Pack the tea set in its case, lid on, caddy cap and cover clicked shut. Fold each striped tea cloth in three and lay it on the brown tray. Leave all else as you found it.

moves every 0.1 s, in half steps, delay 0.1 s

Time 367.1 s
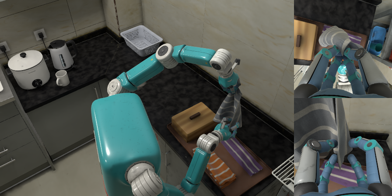C544 R587759464574521564535569437032t500478623i523500623m500522623r477500623e517802394 L583711475539591510592461498000t500506623i505500621m500494625r496500626e511686517

R497496497t500502500i498500500m500498500r503500500
R495494496t500505500i496500500m500495500r506500500
Ri496500500
Rt500505500i495500500m500495500r506500500
Rt500505500i495500500m500495500r506500500
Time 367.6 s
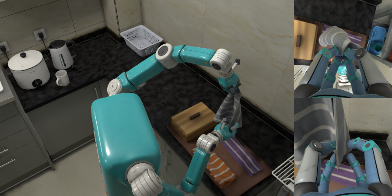C544 R587759463574521564535569437023t500482623i520500623m500518623r482500624e517802394 L583711475539591510592461498000t500506623i505500621m500494625r496500626e511686517

Rt500505500i495500500m500495500r506500500
Rt500505500i495500500m500495500r506500499
Rt500505500i495500500m500495500r506500499
Rt500505500i495500500m500495500r506500500
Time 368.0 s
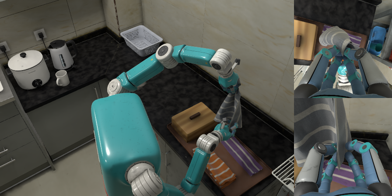C544 R587759463574521564535569437012t500488623i514500623m500513623r488500623e517802394 L583711475539591510592461498000t500506623i505500621m500494625r496500626e511686517

Rt500505500i495500500m500495500r505500500
Rt500505500i495500500m500494500r505500500
Rt500505500i494500500m500493499r507500500
Rt500506499i493500499m500492499r508500501
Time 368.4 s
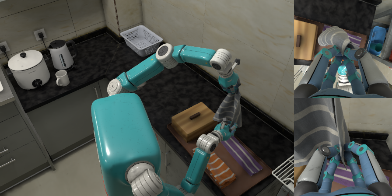C544 R587759463574521564535569437005t500492624i511500624m500510625r491500625e517802394 L583711475539591510592461498000t500506623i505500621m500494625r496500626e511686517

Rt500508499i491500499m500490500r510500500
Rt500503498i496500498m500488499r510500498
Rt500511494i485500492m500482492r517500492
Rt500526482i466500474m500460473r540500473
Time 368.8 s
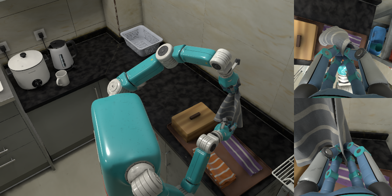C544 R587759463574521564535569437005t500492626i511500626m500510629r492500628e517802394 L583711475539591510592461498000t500506623i505500621m500494625r496500626e511686517

Rt500536470i455500454m500448448r553500448
Rt500539464i453500445m500446437r556500437
Rt500538464
Rm500447438
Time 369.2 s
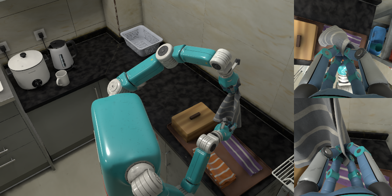C544 R587759463574521564535569437000t500494625i509500625m500508628r494500628e517802394 L583711475539591510592461498000t500506623i505500621m500494625r496500626e511686517

Rt500537465
hold
hold
hold
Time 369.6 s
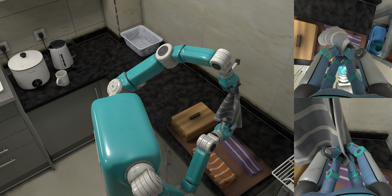C544 R587759463574521564535569437000t500494625i509500625m500508628r494500628e517802394 L583711475539591510592461498000t500506623i505500621m500495625r496500626e511686517

hold
hold
hold
hold
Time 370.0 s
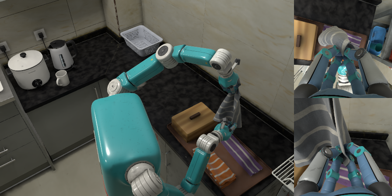C544 R587759463574521564535569437000t500494625i509500625m500508628r494500628e517802394 L583711475539591510592461498000t500506623i505500621m500494625r496500626e511686517

hold
hold
hold
hold
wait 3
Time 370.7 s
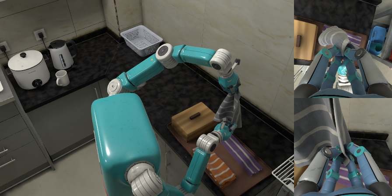C544 R587759463574521564535569437000t500494625i509500625m500508628r494500628e517802394 L583711475539591510592461498000t500506623i505500621m500494625r496500626e511686517

hold
hold
hold
hold
hold
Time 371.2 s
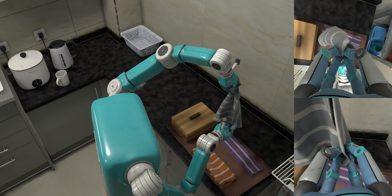C544 R587759463574521564535569437000t500494625i509500625m500508628r494500628e517802394 L583711475539591510592461498000t500506623i505500621m500494625r496500626e511686517

hold
hold
hold
hold
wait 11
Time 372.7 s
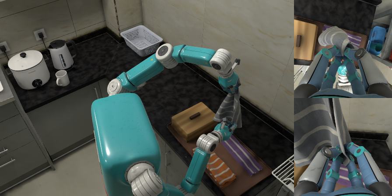C544 R587759463574521564535569437000t500494625i509500625m500508628r494500628e517802394 L583711475539591510592461498000t500506623i505500621m500494625r496500626e511686517

hold
hold
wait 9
R500494496496500498500 L498496499502502501500
R501492492493498497500 L497496501502504501500
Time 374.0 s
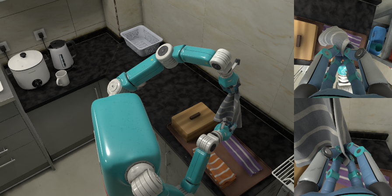C544 R587759463574521564535569437000t500494625i509500625m500508628r494500628e517802394 L583711475539591510592461497000t500506623i505500621m500494625r496500626e511686517

R505490489488496497500 L497496501504508502500
R506486485486496498500 L497496503506512501500
R508482482482496496500 L495494502506516501500
R508482477478494495500 L494494504507518503500
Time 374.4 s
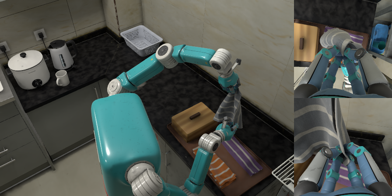C544 R589757461573526563538562431000t500494624i509500625m500508628r494500628e521800392 L582711476539591510592462489000t500506623i505500621m500494625r496500626e511686517

R508480477476492494500i454500446r554500438 L494496504507520503500
R510480478476492494500 L497496503508520501500
R510480478476492494500 L496496505508518501500
R509480480477492497500 L494498504508518501500
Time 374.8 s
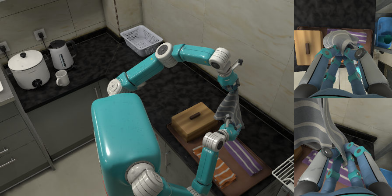C544 R591753456571534562544547423000t500495624i509500625m500508628r495500627e530795388 L582711477539591510590464474000t500506623i505500621m500494625r496500626e511685518

R509482480477492497500 L494498504510520502500
R509480480476492494500e538466477 L494500504509520504500
R509480480478490495500t500534467i455500447e536466477 L495502502507520503500
R508482482477490497500 L495502502508520501500
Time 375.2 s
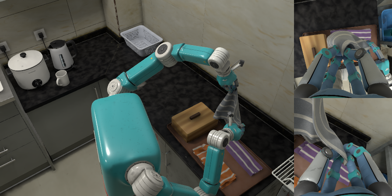C544 R593750451568543559550532419000t500496623i507500624m500508628r496500627e538788384 L581711478539592510585468458000t500505623i505500621m500494625r496500626e511686520

R507482484477490497500 L496504505508518501500
R507482484477490497500 L494506504507518503500
R507484484477488497500 L494508504507520503500
R507486484477488497500 L494508504510520502500
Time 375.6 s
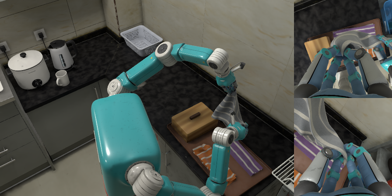C544 R595747447565551556557517419000t500497623i507500624m500508628r495500627e545780380 L580713478539592510579473444000t500506623i505500621m500494625r496500626e511686522

R507486484478488495500 L494510504510520502500
R506486485480488496500 L495512502508520501500
R506486487479488497500 L496512505508518501500
R506488487479488497500i455500446 L496514505507518503500
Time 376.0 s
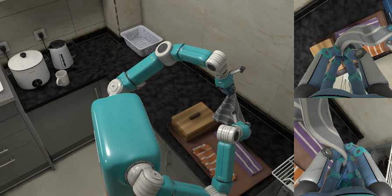C544 R597744444561558553564502424000t500497623i508500625m500508628r495500627e549774377 L580716479539591510569478432000t500506623i505500621m500494625r496500626e511687525

R506488487479486497500 L495518502507520503500
R504490486479486497500 L494518504508520501500m500543445
R504490491479486497500 L494520504510520502500
R504490491479484497500 L494522504508520501500
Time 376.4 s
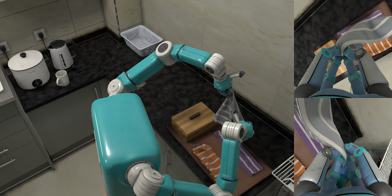C544 R598743441557566549572489431000t500497623i508500625m500508628r495500627e553767375 L579720480539591510559483421000t500506623i505500621m500494625r496500626e511689527

R504492491479484497500e514462478 L495524502507520503500
R503494493481484498500e514456467 L494524504507518503500
R501492492481484498500e514454469 L494524504508518501500
R502492495481484498500e511456474 L494526504508520501500
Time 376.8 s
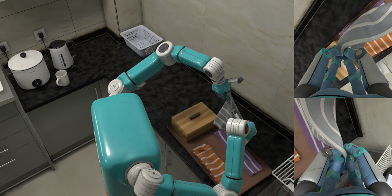C544 R599742439552572545579479443000t500497623i508500625m500508628r495500627e556759371 L578726481539592510547490412000t500506623i505500621m500494625r495500626e512691530

R502494495481484498500e508464486 L494526504510520502500
R502496495482484501500 L495528502509520504500
R502496496482484501500e506470492 L495528502507518503500
R501494498483484499500e505462483 L496526505506518501500
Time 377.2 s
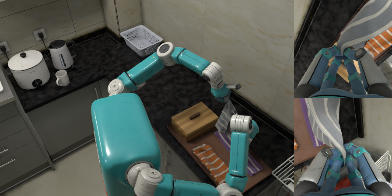C544 R600742438547579541585472456000t500497623i507500625m500508628r495500627e558751368 L577733482539592510533497406000t500506623i505500621m500494625r496500626e513694533

R499496497486486498500 L496524505506516501500
R499496497489488500500 L495520502505512502500
R500496500491490500500 L496516500505510502500
R500496500491492500500 L497512501504510502500m500543446
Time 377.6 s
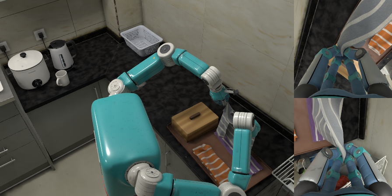C544 R600741438543582537589467468000t500497623i507500625m500508628r495500627e559745366 L577738483539592510523501403000t500506623i505500621m500495624r495500627e513697535

R498496499494492499500 L497510501502508501500m500542447
R498496499496494500500e501488494 L497506501
L498500499503502499500
hold
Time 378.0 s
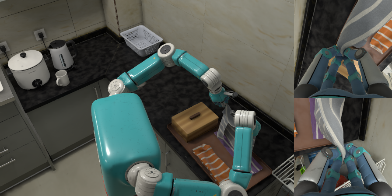C544 R600741437541584535591466474000t500497623i508500625m500508628r495500627e559742366 L577741483539592510519503402000t500506623i505500621m500495624r495500627e513698536

L498496499500500500500
hold
hold
hold
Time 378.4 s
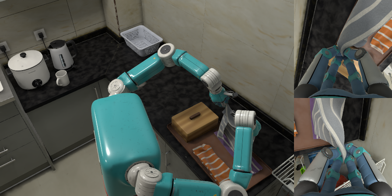C544 R600741438541584535591467474000t500497623i507500625m500508628r495500627e559742366 L577741483539592510518503402000t500506623i505500621m500495624r495500627e513698536

hold
hold
hold
hold
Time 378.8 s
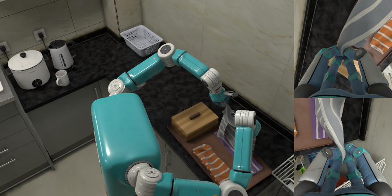C544 R600741437541584535591467474000t500497623i507500625m500508628r495500627e559742366 L577741483539592510518503402000t500506623i505500621m500495624r495500627e513698536

hold
hold
hold
hold
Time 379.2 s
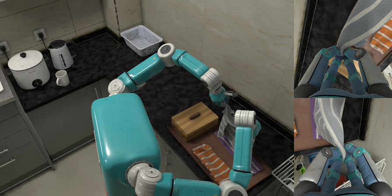C544 R600741438541584535591467474000t500497623i507500625m500508628r495500627e559742366 L577741483539592510518503402000t500506623i505500621m500495624r495500627e513698536

hold
hold
hold
hold
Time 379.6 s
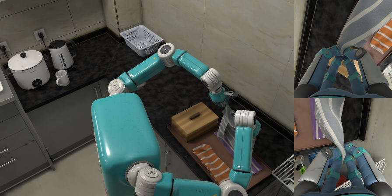C544 R600741437541584535591467474000t500497623i507500625m500508628r495500627e559742366 L577741483539592510518503402000t500506623i505500621m500495624r495500627e513698536

hold
hold
hold
hold
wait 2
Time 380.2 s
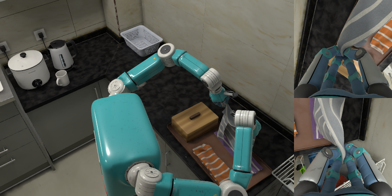C544 R600741437541584535591467474000t500497623i507500625m500508628r495500627e559742366 L577741483539592510518503402000t500506623i505500621m500495624r495500627e513698536

hold
hold
hold
hold
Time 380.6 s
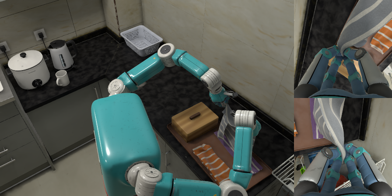C544 R600741437541584535591467474000t500497623i507500625m500508628r495500627e559742366 L577741483539592510518503402000t500506623i505500621m500495624r495500627e513698536

hold
hold
hold
hold
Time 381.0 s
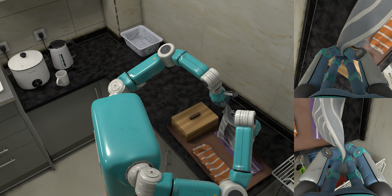C544 R600741438541584535591467474000t500497623i507500625m500508628r495500627e559742366 L577741483539592510518503402000t500506623i505500621m500495624r495500627e513698536

hold
hold
hold
hold
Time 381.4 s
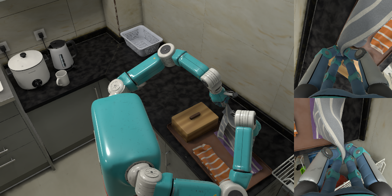C544 R600741437541584535591467474000t500497623i507500625m500508628r495500627e559742366 L577741483539592510518503402000t500506623i505500621m500495624r495500627e513698536

hold
hold
hold
hold
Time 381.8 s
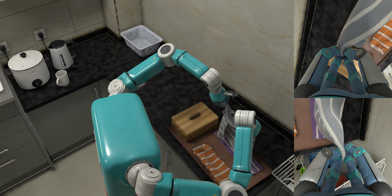C544 R600741437541584535591467474000t500497623i507500625m500508628r495500627e559742366 L577741483539592510518503402000t500506623i505500621m500495624r495500627e513698536

hold
hold
hold
hold
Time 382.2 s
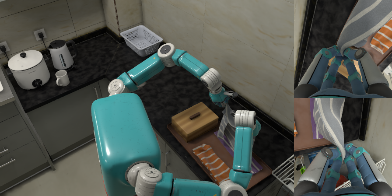C544 R600741437541584535591467474000t500497623i507500625m500508628r495500627e559742366 L577741483539592510518503402000t500506623i505500621m500495624r495500627e513698536

hold
hold
hold
L496498498502502496500
L496498498505504493500
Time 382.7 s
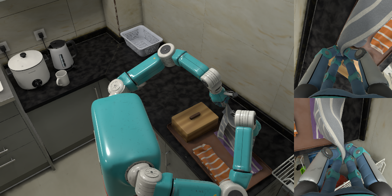C544 R600741437541584535591467474000t500497623i507500625m500508628r495500627e559742366 L577741483539591510518503402000t500506623i505500621m500495624r495500627e513698536

L496498500507504490500
L496498498510506487500
L496498498512508483500
L495498498513508480500
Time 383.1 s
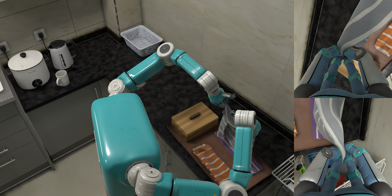C544 R600741438541584535591467474000t500497623i507500625m500508628r495500627e559742366 L576741483547587514515508401000t500506623i505500621m500495624r495500627e513697537

L494498499516508479500
L494498499516508479500
R499498497 L495498498516510479500
L496500498516510479500
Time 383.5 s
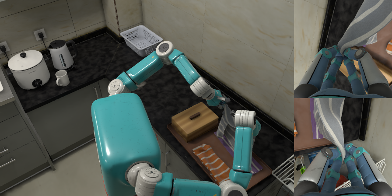C544 R600741437541584535591467474000t500497623i507500625m500508628r495500627e559742366 L576741483562576520510517402000t500506623i505500621m500495624r495500627e512695537

L496500498516508479500e495488496
L495498498516508479500
L495498498519510482500
L496500500520510485500
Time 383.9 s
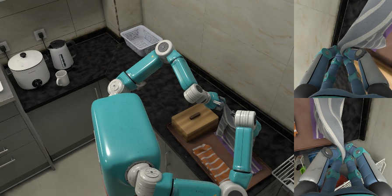C544 R600741437541584535591467474000t500497623i507500625m500508628r495500627e559742366 L576741483574562524507528404000t500506623i505500621m500495624r495500627e511693537

L496500500522508485500
R498496499 L496498498523508488500
L496498498524508491500
R499496497 L496498498524508491500
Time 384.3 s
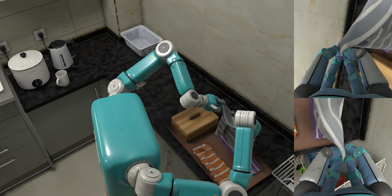C544 R600741437541584535591467474000t500497623i507500625m500508628r495500627e559742366 L576741483582550528504543410000t500506623i505500621m500495624r495500626e511692534

L496498498526508492500
L496498498527506492500
L496500498526506492500
L496500498525508493500
